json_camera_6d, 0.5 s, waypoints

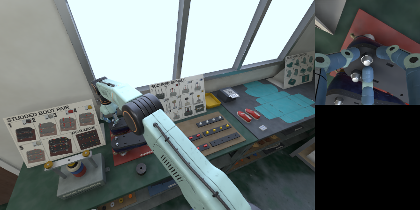R -272 92 811, 0 73 68, 94 -22 25, 29, tips 0 -22 147, 21 12 147, -18 11 146. Base. Camera 767, 0 -73 -68
{"arm": {"position": [-0.272, 0.092, 0.811], "rotation": [-0.330, -0.641, 0.693, 0.944, -0.220, 0.246], "gripper": 0.029, "thumb": [0.000, -0.022, 0.147], "index": [0.021, 0.012, 0.147], "middle": [-0.018, 0.011, 0.146]}, "base": [0.000, 0.000, 0.000]}

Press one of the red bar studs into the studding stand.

{"arm": {"position": [-0.209, 0.075, 0.778], "rotation": [-0.330, -0.641, 0.693, 0.944, -0.222, 0.244], "gripper": 0.019, "thumb": [0.000, -0.019, 0.147], "index": [0.017, 0.010, 0.147], "middle": [-0.017, 0.009, 0.147]}, "base": [0.000, 0.000, 0.000]}
